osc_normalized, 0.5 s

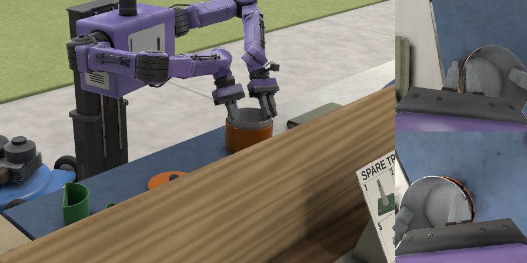R 479 23 104, 47 -20 -86, -52 -85 -8, 0. L 542 142 112, 56 -42 -71, -55 -83 6, 16. Base. Camera 1401 -1578 902, -51 76 -41, 83 56 0

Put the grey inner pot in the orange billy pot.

[0.001, 0.002, -0.159, 0.000, 0.000, 0.000, 1.00, 0.000, -0.001, -0.155, 0.003, -0.004, 0.001, 0.35, 0.000, 0.000, 0.000]
